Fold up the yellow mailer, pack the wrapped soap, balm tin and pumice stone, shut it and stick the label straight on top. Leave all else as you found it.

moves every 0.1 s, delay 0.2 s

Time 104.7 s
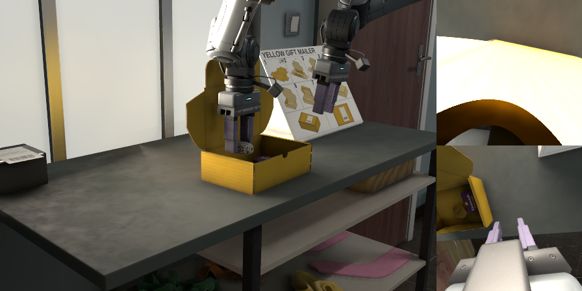C515 R568562574485599504566507575037e650478606 L513583534500600500565500576043e512485456

L500520500
L500508500500500500510
L500502499500500500508
hold
hold
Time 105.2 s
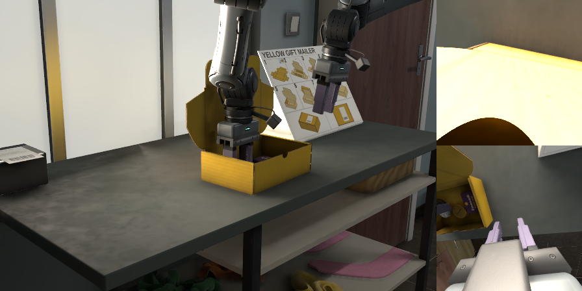C515 R568562574485599504566507575037e650478606 L513593534500600500565500576043e511486461

hold
hold
hold
hold
hold
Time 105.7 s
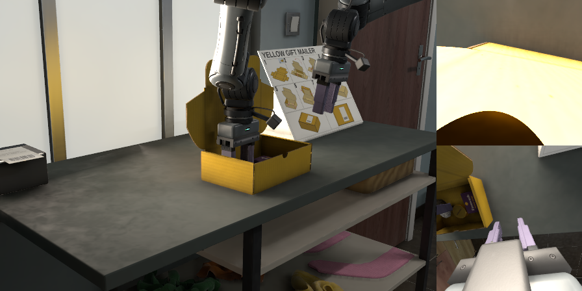C515 R568562574485599504566507575037e650478606 L513593534500600500565500576053e511486461

hold
hold
R488482503506485503520 L500491500
R476465507512470507500 L500481500
R471459509514466508500 L499477501
R472459507515466508500e477479535 L499478501
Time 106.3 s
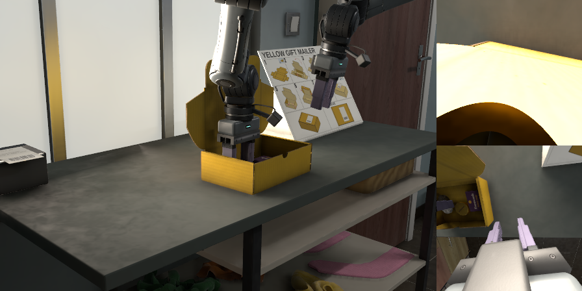C515 R563555576478597509547502588042e647475612 L513589534500600500565500576051e511485459

R472459506515466508500e474475537 L500479500501500500500e499495489
R472460507514466508500e474471534 L499478501504500501483
R468463503514466507500e472473530 L498478500507500504500
R464468498514466508500 L498481498510499505500
R458478491514466508500 L495487492512499505500
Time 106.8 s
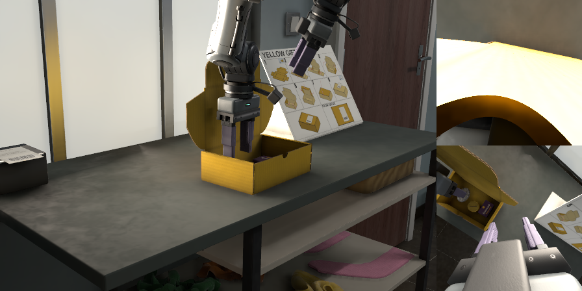C515 R544531579453588513479475595057e633461630 L513576534496600508565497576042e509481451

R457489487514466508500 L494493488513499505500
R463496487514466508500 L494497487513499506500
R475498491513468507500e470477510 L496499492512499506500
R488499495508480505500e483485506 L498500496
R497500499503494502500 L499500499502500501500
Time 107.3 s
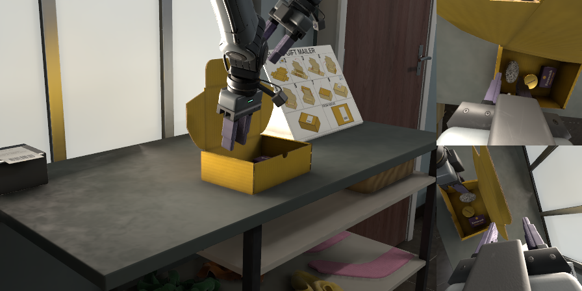C515 R527526573438578501438450560057e613448638 L510573529486595528564487575034e498471441

hold
L500501500
R499501500
R493508499 L500504500
R487515499 L500508499
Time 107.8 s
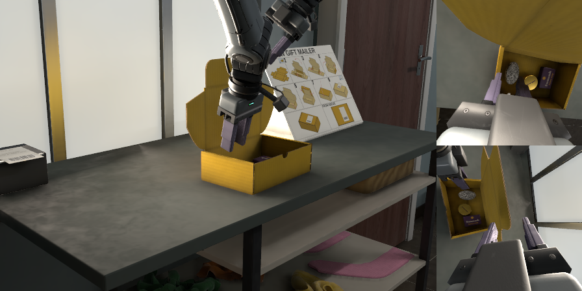C515 R526526573437577499436447556057e611447639 L510573529485594530565486575034e498471440

R484518499 L500508499
R485518498500500501460 L500506500
R493512496504499506460 L500506500
R503505495509500511460 L500506499
R508504494511500512500e492517486
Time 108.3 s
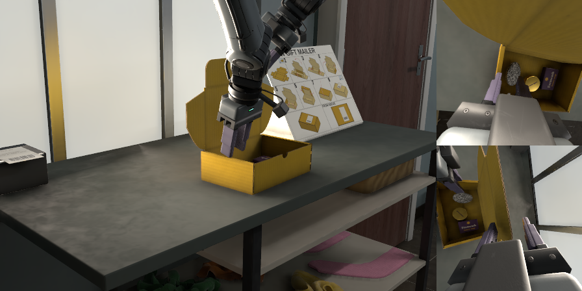C515 R519535571432573502439441553056e606452635 L510576529485594530565486575033e499472441

R509506495512500513460e494526479
R509508494512500513470e495532473
R508512495515501516500e504544461
R507513496520501522500e518553448
R507512497523501526500e527552441 L501505498
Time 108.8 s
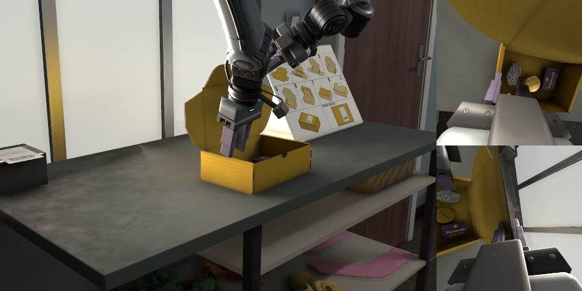C515 R522537568416553515456419539012e604467622 L509576529485594530564486575033e499472441

R505508499524501527500e528545438 L501505498500500500500
R503506500523501526500e525536437
R502505501520501523500e522528436
R502504501516501518540e518520440
R504502501507501507540e514509471
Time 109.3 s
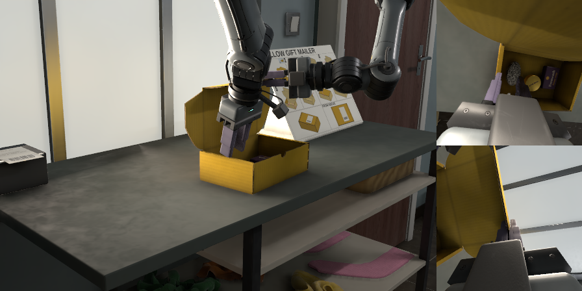C515 R524541567404499526501400500008e617489589 L509576529484594530564487575033e500472441

R503498501498501496540e515499508
R502492504491501489540
R502489503487500485540
R502487501486500484529
R505487501486500484500 L502501496500502499500
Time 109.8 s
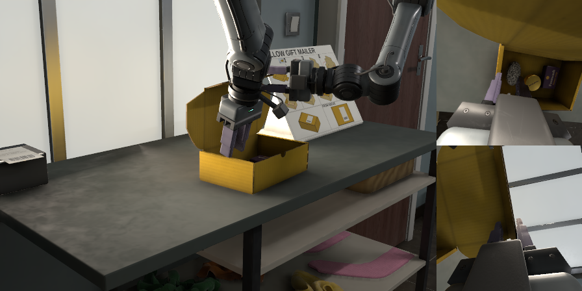C515 R525538568404511527491401508048e626488594 L509576529484594530564487575033e499472441

R514488507487500484500 L506486486500507500500
R523489514487501483500 L507470479500514501500
R527492516483502478500 L500460480500525502500e459460485
R525494516480502475474 L491460485500532503500
R515498515484501479500e511467537 L487469492500528503500
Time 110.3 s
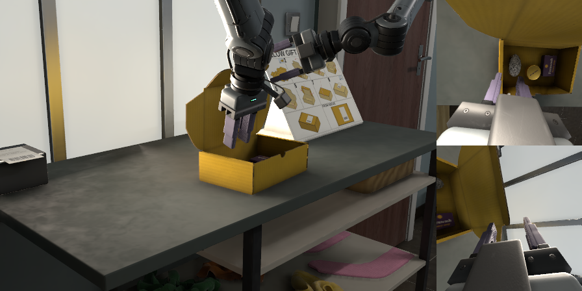C515 R535533573415547521460414532061e638477613 L511565521490594532580488559034e489461435

R507504513488501483500e499471531 L489479496499521502500
R502506511490501486500e497476524 L489483497499518501500
R501506512490501486500e497477521 L487483498500517501500
R499508510489501486500e489479520 L487483499500516501500
R496510509490501487500e478484517 L488484500500516501500
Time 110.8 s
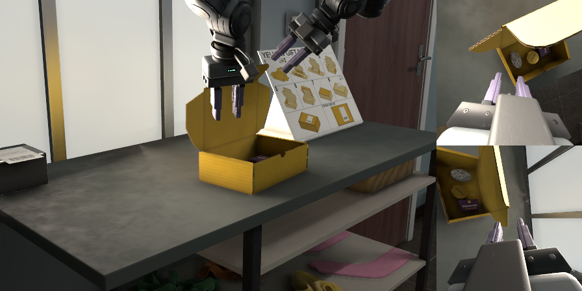C515 R539534580436576508437441551035e640461629 L504552519501594534598492520034e473445436

R494511508490501486500e470488513 L487485500500516502500
R494511506489501486500e464489511 L487486500499516502500
R494511506489501485500e460489509 L485486503499518501500
R495512505485501479500e454491505 L478489512499525502500
R496511504481502474500e450494499 L472493521499532503500
